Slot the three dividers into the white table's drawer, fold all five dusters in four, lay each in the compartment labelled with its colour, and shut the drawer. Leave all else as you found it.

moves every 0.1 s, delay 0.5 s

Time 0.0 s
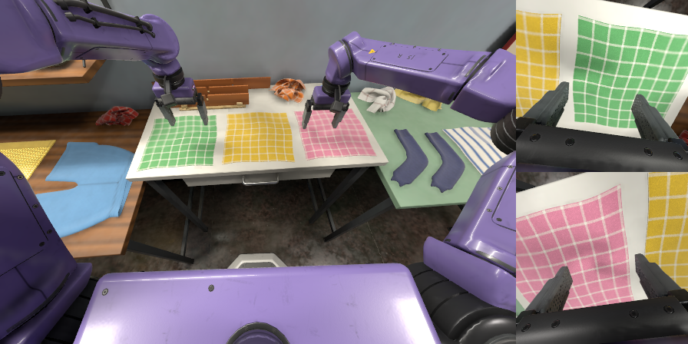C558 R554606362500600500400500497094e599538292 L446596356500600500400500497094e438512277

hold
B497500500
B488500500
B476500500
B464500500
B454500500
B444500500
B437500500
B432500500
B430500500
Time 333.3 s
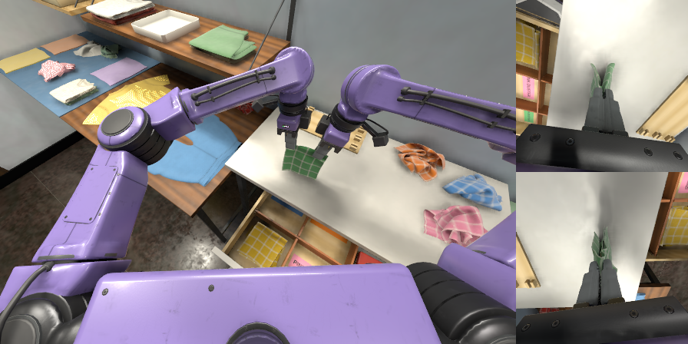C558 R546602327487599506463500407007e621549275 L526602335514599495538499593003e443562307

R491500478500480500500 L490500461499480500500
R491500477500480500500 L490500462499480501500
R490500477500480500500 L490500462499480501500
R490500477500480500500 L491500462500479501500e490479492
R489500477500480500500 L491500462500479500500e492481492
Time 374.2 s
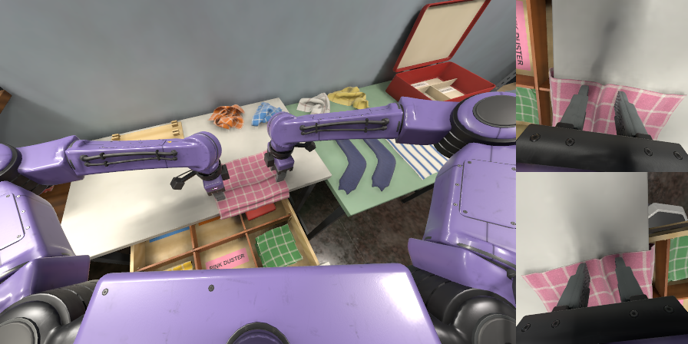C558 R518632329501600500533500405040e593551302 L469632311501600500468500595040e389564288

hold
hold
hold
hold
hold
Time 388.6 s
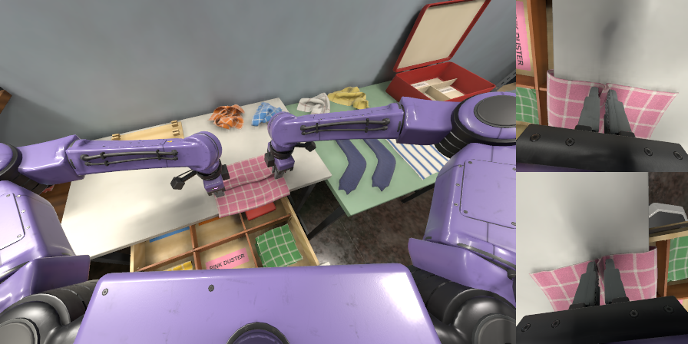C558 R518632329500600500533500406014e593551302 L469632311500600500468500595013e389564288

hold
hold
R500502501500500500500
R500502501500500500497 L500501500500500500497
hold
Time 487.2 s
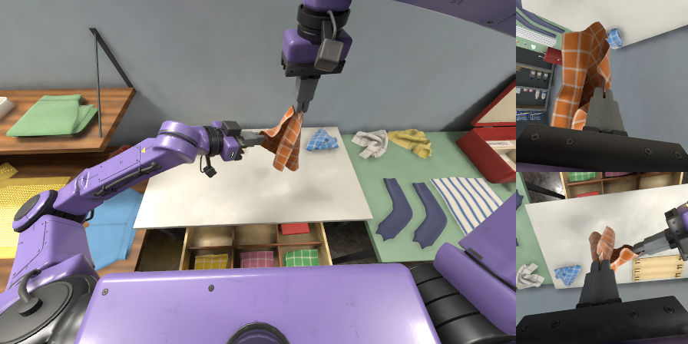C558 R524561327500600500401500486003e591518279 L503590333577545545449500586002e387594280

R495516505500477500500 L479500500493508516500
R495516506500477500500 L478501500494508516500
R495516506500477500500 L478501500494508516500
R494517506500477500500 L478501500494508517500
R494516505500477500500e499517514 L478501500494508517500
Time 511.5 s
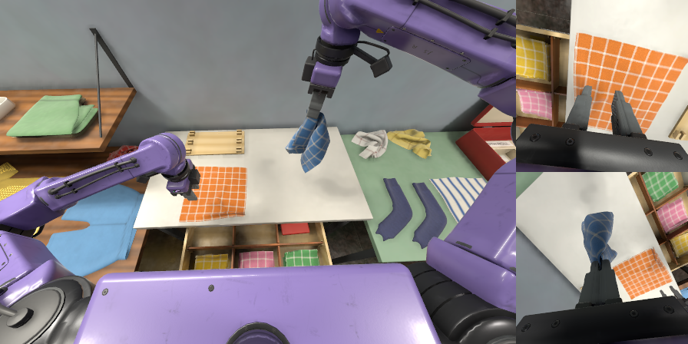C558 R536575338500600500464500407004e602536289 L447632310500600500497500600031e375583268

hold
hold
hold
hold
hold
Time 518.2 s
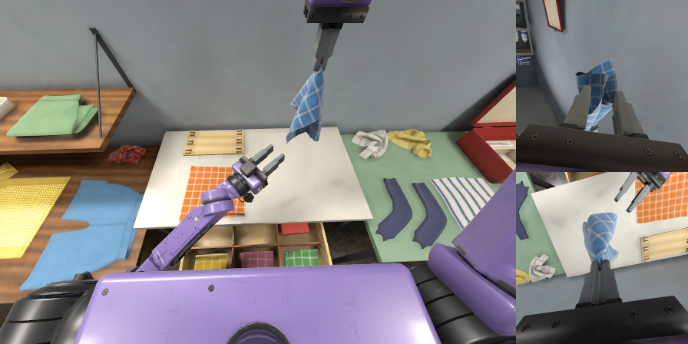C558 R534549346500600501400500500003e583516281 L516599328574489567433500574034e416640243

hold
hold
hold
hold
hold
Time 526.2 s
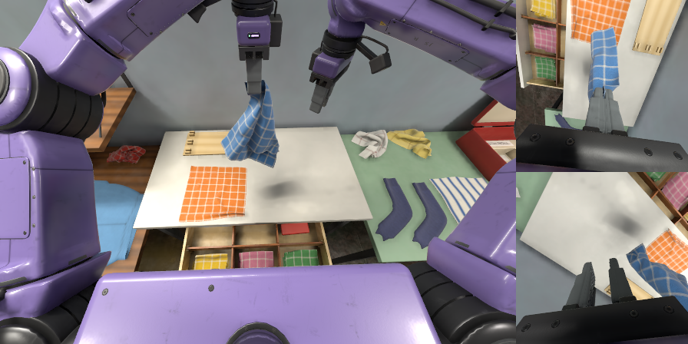C558 R541575346500600500439500421036e600534288 L499557337500600500496500600002e432535298

hold
hold
hold
R490504498504500505500 L494499502
R481508496508500510500 L488498504
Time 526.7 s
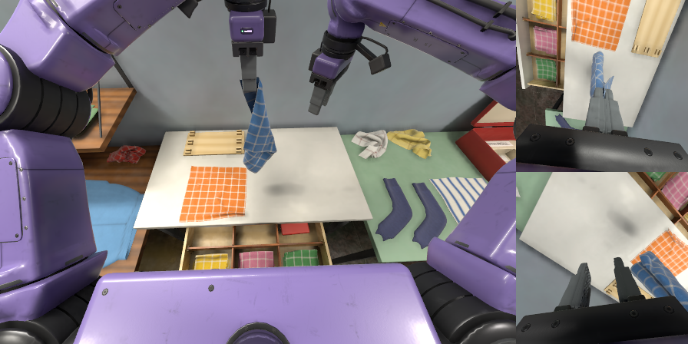C558 R541575346500600500439500421037e600534288 L497555337500600500496500600002e430532296

R473511495512500515500e521519496 L482497506e489495494
R470511494513500517500e523522495 L480497507
R469510494514500518500 L480497507
R469510494514500519500 L480497507
R469510495514500519500 L480497507
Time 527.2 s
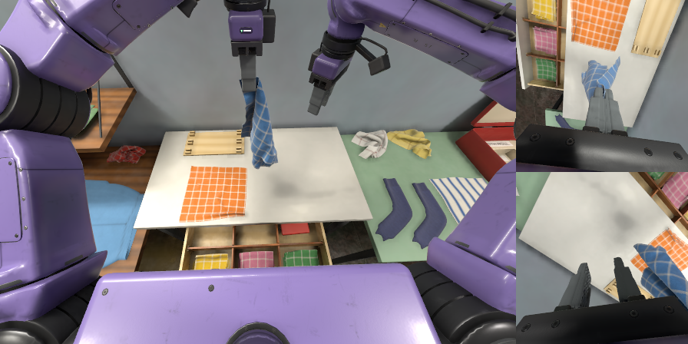C558 R540576346498600502439500421037e601534288 L496555337500600500496500600002e430532296

R468509494514500519500 L479497507
R468509494514500518500 L479497507
R468509493514500518500 L479497507e490496494
R469509493514500518500 L480497507e491495494
R469508493514500518500 L480497507
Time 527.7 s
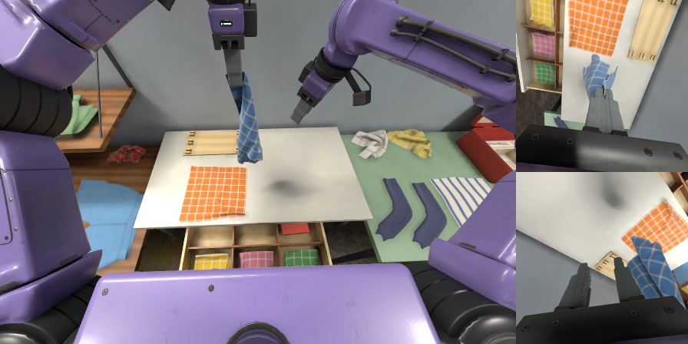C558 R528580344476595519438500421037e608541286 L488554340500600500496500600002e426531294

R470508493514500518500e510520497 L480497507
R469508493514499519500 L480497507
R470508493514499519500 L479497508
R470508493514499519500 L480497508e493496494
R470508492514500518500 L480497508e492495494
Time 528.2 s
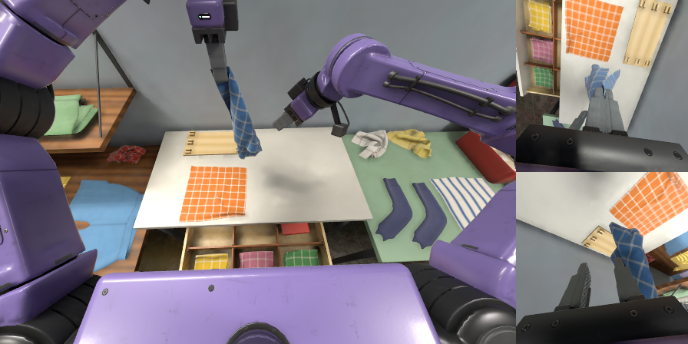C558 R515584342453580537438501422037e615549283 L480553343500600500496500600002e421530292

R470508492514500518500 L480497507e492496495
R470507491514500518500 L480497507
R470507491514499518500 L479498507
R470507491514499518500 L479498507
R471507491513499518500 L480497507e495496494
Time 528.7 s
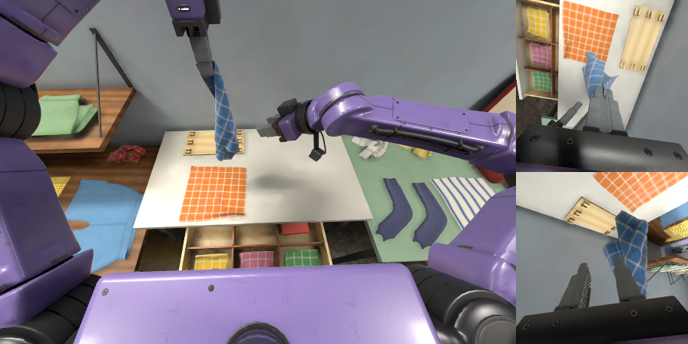C558 R504587339436558550438500421037e618556284 L472552346500600500496500600002e418529291

R475506492512500517500 L483497506
R477504491511499515500e489555507 L485497505
R480503492510499513500e486572499 L487498504
R480503491509499511500e480593489 L488498504
R484503494508500510500e473609474 L489499504
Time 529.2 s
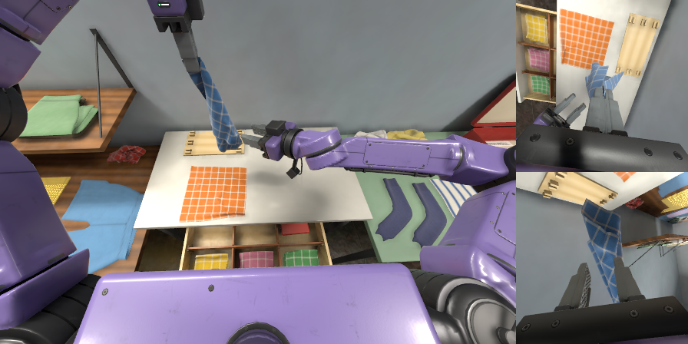C558 R493590337426535558438501421037e616565287 L465551349500600500496500600002e415529290

R487503497507501510500e464612459 L490499504
R490504499506501510500e457606447 L490498503
R495504501505503508500e458585446 L492498502e499497498
R499504503504503505500e469555459 L494499501e500497498
R501503503
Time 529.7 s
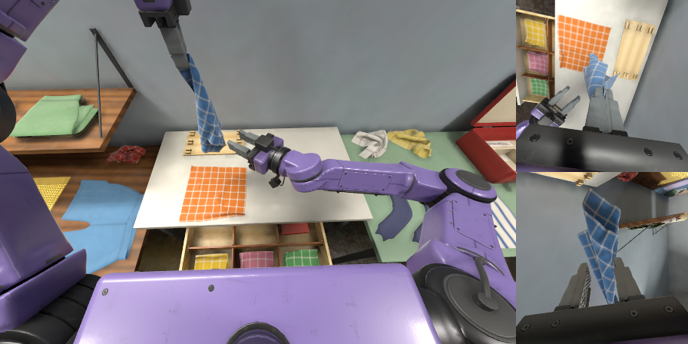C558 R484591333421513559440501420037e611588290 L459550351500600500496500600002e414528288

R501502502
hold
hold
hold
hold
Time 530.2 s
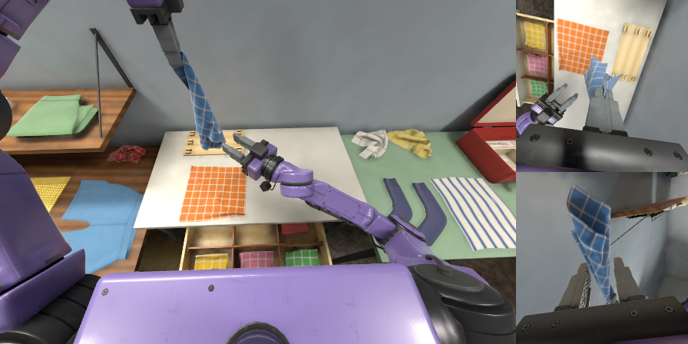C558 R481592332421501561439500421037e598624274 L456550352500600500496500600002e413528288

hold
hold
hold
hold
hold
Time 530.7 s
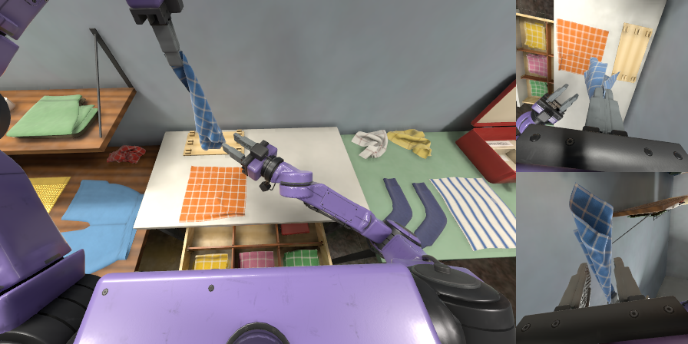C558 R481592332421500562438501421037e596627272 L456550352500600500496500600002e413528287

hold
hold
hold
hold
hold
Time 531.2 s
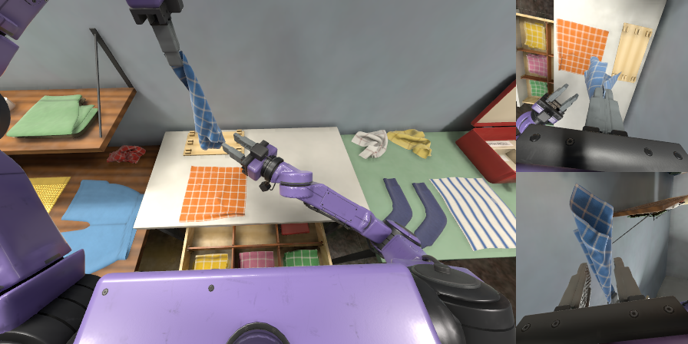C558 R481593332421500562438500421037e596627271 L456550352500600500496500600002e413528287

hold
hold
hold
hold
hold
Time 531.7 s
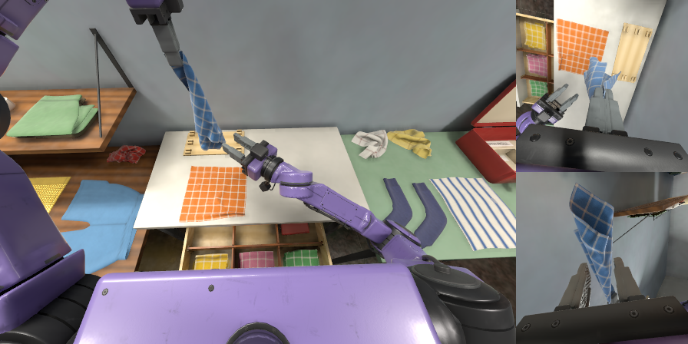C558 R481593332421500562438500421037e596627271 L456550352500600500496500600002e413528287

hold
hold
hold
hold
hold
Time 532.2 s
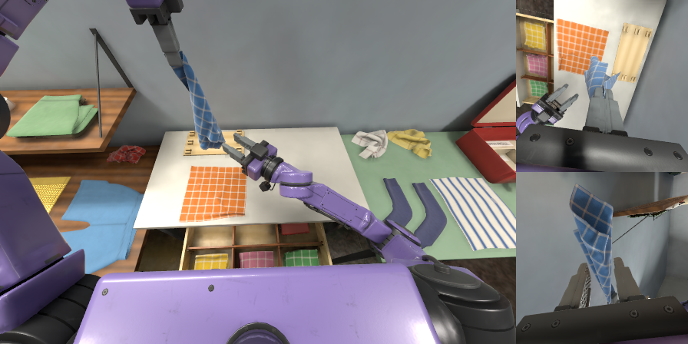C558 R481593332421500562438500421037e596627271 L456550352500600500496500600002e413528287

hold
hold
hold
hold
hold
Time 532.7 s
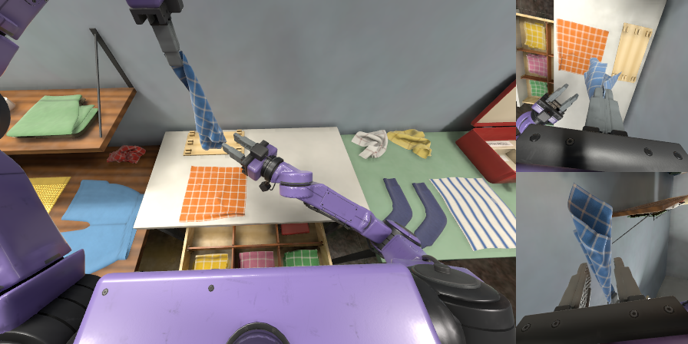C558 R481593332421500562438500421037e596627272 L456550352500600500496500600002e413528287

hold
hold
hold
hold
hold
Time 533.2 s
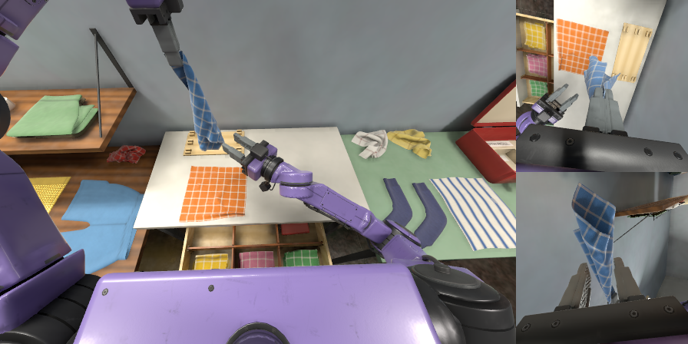C558 R481593332421500562438500421037e596627272 L456550352500600500496500600002e413528287

hold
hold
hold
hold
hold
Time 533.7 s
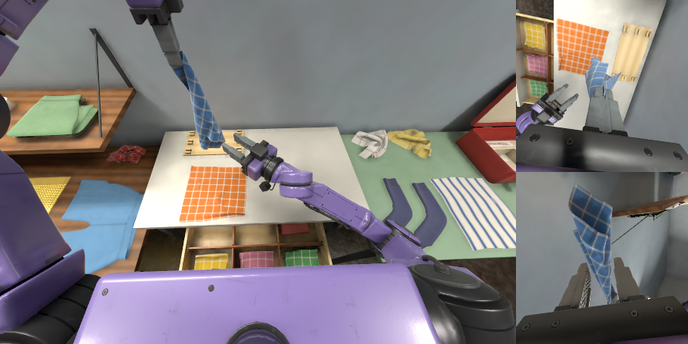C558 R481593332421500562438500421037e596627272 L456550352500600500496500600002e413528287

hold
hold
hold
hold
hold
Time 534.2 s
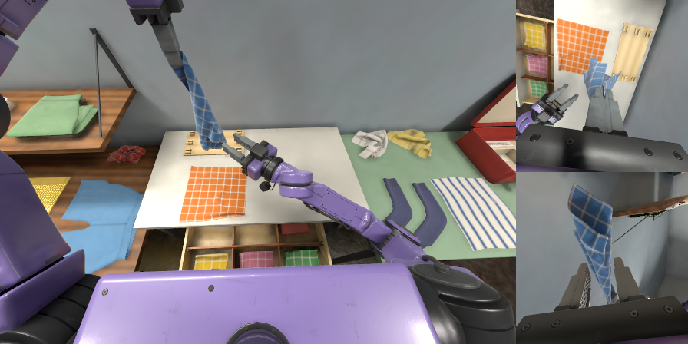C558 R481593332421500562438500421037e596627272 L456550352500600500496500600002e413528287

hold
hold
R502500499498500498500 L503501500500494500500
R503501499496501496500 L505501501500487500500
R505501498495501494500 L508502501500480500500
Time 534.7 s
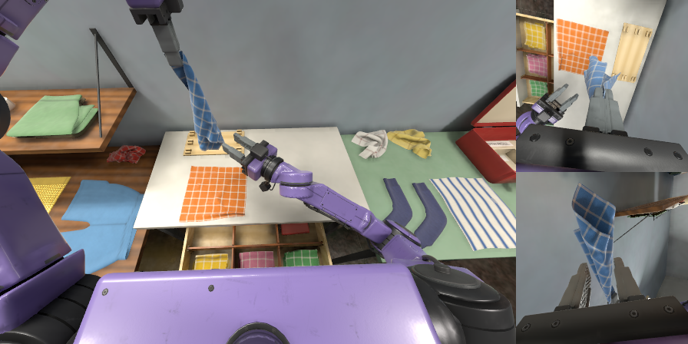C558 R481593332421500562438500421037e596627272 L456550352500600500496500600002e413528287

R506502498495502494500 L509502501500478500500
R506502498495502494500 L509503500500477500500
R506502498495503494500 L508502500500477499500
R506502498495503494500 L508502500500476499500
R506502498495503494500 L508502501500476500500e507496499
R506502498495503494500 L508502501500476500500
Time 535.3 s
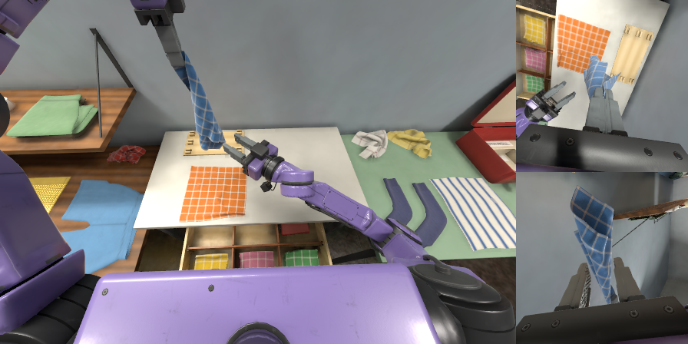C558 R482593332422505562438500422037e597625273 L457550352500600500483500598002e415526287

R506501499495503494500 L509502501500477500500
R506501499496503494500 L509503500500477500500
R506501499496504495500 L508503500500477500500
R506502498496504495500 L508503500500476500500
R505501499496504496500 L508502500500476500500
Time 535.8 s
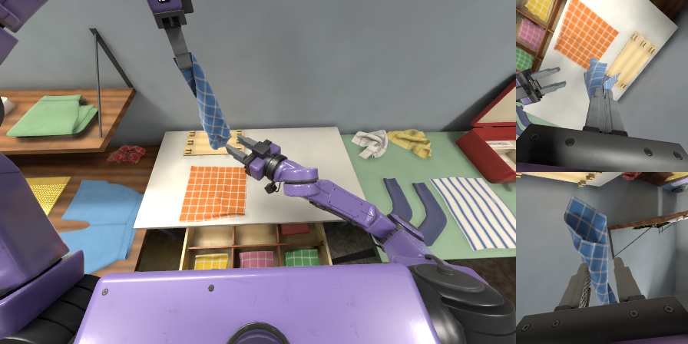C558 R484594331425516564435500424037e597624276 L461551352500600500453500588002e417524286

R505501499496504496500 L508502501500477500500
R505501499496504496500 L509502501500477500500
R505501499496504496500 L509502501500477500500e507497499
R505501499496505497500 L508503500500476500500e507497499
R505501500497505497500 L508503500500476500500
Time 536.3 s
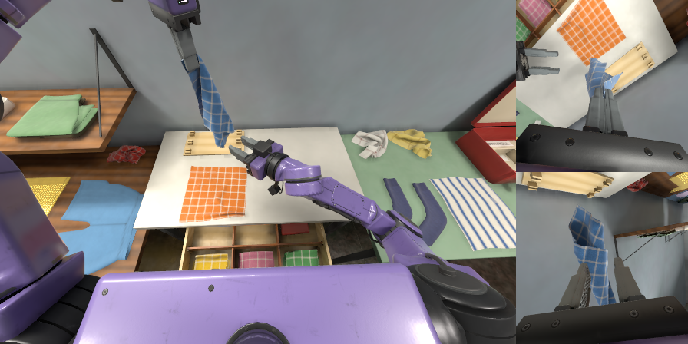C558 R486594331429525566432500427037e596623278 L464552352500600500428500569002e421521285

R505501500497505497500 L508503500500477500500
R504501500497505497500 L509502501500477500500
R504501500497505497500e496495508 L508502501501477500500
R504501500497505498500e499493510 L508502501501477500500
R504500500497505498500e500491511 L508503500500477499500
